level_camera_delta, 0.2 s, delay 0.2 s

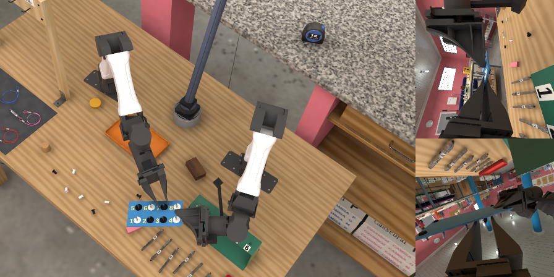R 7 1380 639, 42 20 -89, 90 -17 39, 24. L 55 1383 614, -99 16 2, 16 99 1, 3. Camera 1534, 9 84 53, 99 -10 0

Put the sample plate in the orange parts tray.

R499491500502499501500 L499501499500499499497
